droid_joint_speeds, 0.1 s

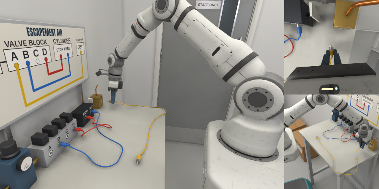R joints 20 48 85 6 43 -48, 659 -205 61, 8 4 -100, 40 -92 -1, 12. Torso joints 553. Base. Camera 219 510 418, 33 -88 -36, -93 -36 4

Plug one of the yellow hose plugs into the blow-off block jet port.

[-0.04, 0.26, -0.42, -0.07, 0.13, 0.41, 1.00, 0.000, 0.000, 0.000, 0.00]
